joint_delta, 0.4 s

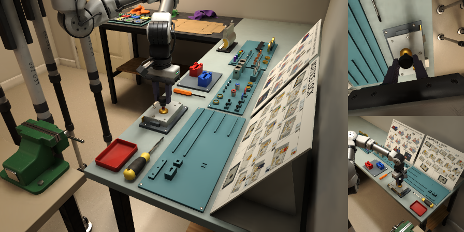R joints -58 105 95 131 82 77 19, 601 -45 81, 0 0 -100, -100 2 0, 32. Torso joints 624. Camera 967 -723 529, -36 75 -56, 91 42 -2

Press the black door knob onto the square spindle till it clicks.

R501496508499508496500468
